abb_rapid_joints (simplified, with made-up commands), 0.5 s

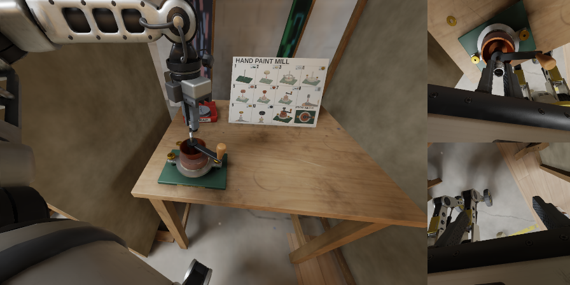R joints 18 130 -22 131 121 -66 20, 269 -380 155, 0 0 -100, 0 -100 0, 110. L joints 129 54 -113 115 -67 89 35, 381 223 194, 1 0 -100, -36 -93 0, 17. Torso joints 373. Base. Head 25 42. Camera 115 35 412, 67 31 -67, 42 -91 0
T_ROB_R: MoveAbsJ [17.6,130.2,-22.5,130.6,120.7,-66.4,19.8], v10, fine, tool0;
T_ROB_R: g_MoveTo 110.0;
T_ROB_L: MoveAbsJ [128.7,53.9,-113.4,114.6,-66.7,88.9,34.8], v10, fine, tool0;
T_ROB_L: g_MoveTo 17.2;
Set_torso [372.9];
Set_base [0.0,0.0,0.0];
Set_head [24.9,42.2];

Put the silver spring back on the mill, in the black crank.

T_ROB_L: MoveAbsJ [128.9,55.2,-113.6,116.5,-66.9,89.0,36.6], v20, fine, tool0;
T_ROB_L: g_MoveTo 12.2;
